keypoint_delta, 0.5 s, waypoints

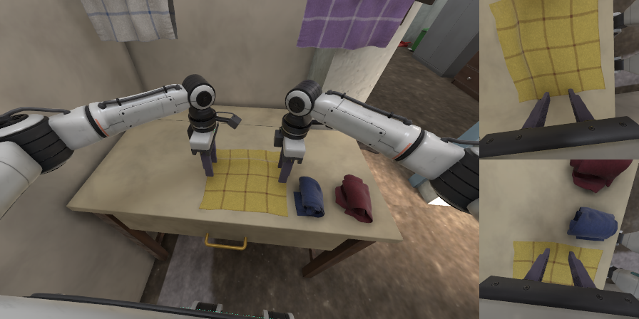R 137 462 352, 0 100 0, -11 0 -99, 48. L -93 462 377, 0 100 -1, -11 -1 -99, 48. Base. Head 6 49. Camera 1287, 0 75 66, 100 0 0

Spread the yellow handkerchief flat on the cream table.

R503530503499500503499501503 L502531498500500502500499502 B500500500
